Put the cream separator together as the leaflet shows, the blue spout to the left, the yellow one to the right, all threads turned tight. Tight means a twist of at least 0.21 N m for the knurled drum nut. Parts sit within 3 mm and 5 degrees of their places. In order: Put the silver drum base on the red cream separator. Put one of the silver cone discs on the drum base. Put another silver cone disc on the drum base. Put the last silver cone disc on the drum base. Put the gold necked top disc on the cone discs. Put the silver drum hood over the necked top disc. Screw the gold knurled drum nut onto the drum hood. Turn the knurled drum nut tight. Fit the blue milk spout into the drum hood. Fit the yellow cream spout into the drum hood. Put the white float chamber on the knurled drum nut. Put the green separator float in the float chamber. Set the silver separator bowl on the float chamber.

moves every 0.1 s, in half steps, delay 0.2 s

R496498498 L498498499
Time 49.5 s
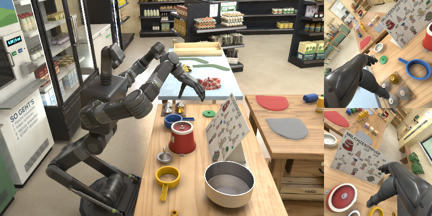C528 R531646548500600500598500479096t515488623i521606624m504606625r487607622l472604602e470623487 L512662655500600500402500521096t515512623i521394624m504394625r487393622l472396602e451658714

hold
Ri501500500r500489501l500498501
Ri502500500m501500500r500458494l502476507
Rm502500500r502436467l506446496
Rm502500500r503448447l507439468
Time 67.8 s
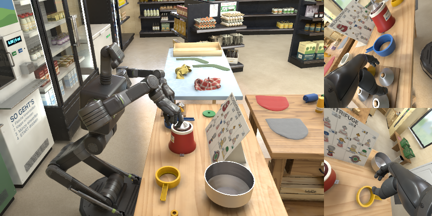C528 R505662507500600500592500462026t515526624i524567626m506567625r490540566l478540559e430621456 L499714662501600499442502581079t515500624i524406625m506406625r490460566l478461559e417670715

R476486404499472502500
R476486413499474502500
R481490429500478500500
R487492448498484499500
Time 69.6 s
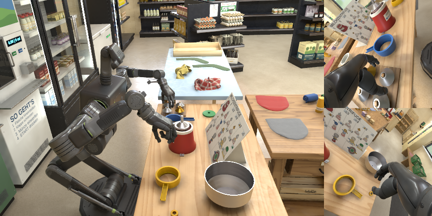C528 R496657471500600500600500496026t515526624i524567626m506567625r490540566l479539560e405641445 L500714662501600499442502581079t515500624i524406625m506406625r490460566l478461559e417670715

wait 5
L500518500
L500536500
L502542501e501506498
L502540501
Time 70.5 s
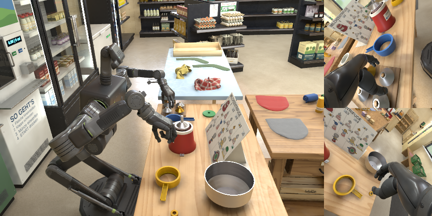C528 R496657471500600500600500496026t515526624i524567626m506567625r490540566l479539560e405641445 L500716662501600499442501581079t515500624i524406625m506406625r490460566l478461559e417669715

L500532500
L500524500
L501512498
Lt500496500i500503500m501503500
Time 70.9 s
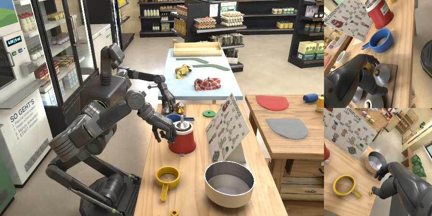C528 R496657471500600500600500496026t515526624i524567626m506567625r490540566l479539560e405641445 L500724662501600499442501581079t515500624i524406625m506406625r490460566l478461559e417670715

L500502500t500491500i500509500m501508500
L500502500t500487500i500512500m500512500
L500504500t500488500i500512500m500512500
Lt500489500i500511500m500511500
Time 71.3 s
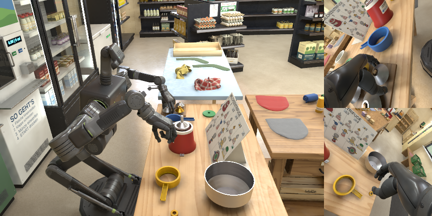C528 R496657471500600500600500496026t515526624i524567626m506567625r490540566l479539560e405641445 L500726662501600499442502581072t515496624i524410625m507410625r490460566l478461559e418669715

L500504500t500496500i499500500m500499500
Lt501492500i499499500m500498500r500500497l501500498
Lt501489499i499501500m500499499
Lt501488499r500500497l501499497
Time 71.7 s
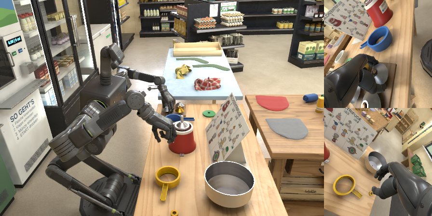C528 R496657471500600500600500496026t515526624i524567626m506567625r490540566l479539560e405641445 L500727662501600499442501581053t515490624i524420625m506422625r490460566l478461559e418669715

Lt501486499i500507500m500505499r500500497
Li500509499m500505499l501500498
L501504498t500487499m500504500r500500497l500500498
Lt500489499i500508499m500504500r500500497l500500498
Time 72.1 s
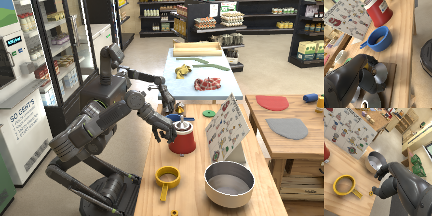C528 R496657471500600500600500496026t515526624i524567626m506567625r490540566l479539560e405641445 L500727662501600500442501581052t515487624i523419625m506422624r490460562l479460556e418669715

Lt500488499l500500498
Li499508500r500499497l500499498
Lt501487499l500499498
hold
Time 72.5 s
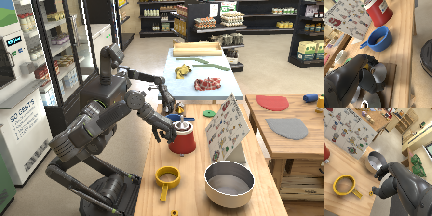C528 R496657471500600500600500496026t515526624i524567626m506567625r490540566l479539560e405641445 L500727662501600500442501581045t515484624i524422625m506426624r490460559l479460554e418669715

L500500500
L500476500r499499499l500499499
L501446498498500499500
L503420486e504504500
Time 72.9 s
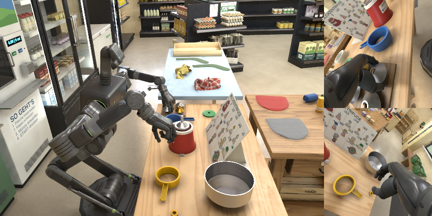C528 R496657471500600500600500496026t515526624i524567626m506567625r490540566l479539560e405641445 L500727662501600499442501581045t515483624i524421626m506427624r490459557l478459552e418669715

L506412467t502489499r500498499e522498505
L513422441498500499500e548484507
L518438419e568480509
L519446408498500499500
